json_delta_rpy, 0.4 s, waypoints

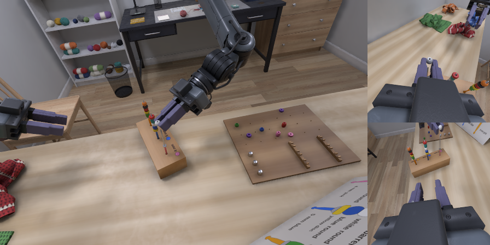R 210 -225 191, 7 85 -52, 100 -7 0, 30. L 296 32 177, 31 -87 -38, -95 -31 -8, 13. Base. Camera 648 17 512, -70 14 -70, 29 95 -10

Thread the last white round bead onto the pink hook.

{"right": {"position": {"x": 0.0, "y": -0.1, "z": 0.0}}, "left": {"position": {"x": 3.0, "y": 1.8, "z": 0.4}, "rotation": {"roll": 0.0, "pitch": -0.1, "yaw": -14.6}, "grip": 0.00}}
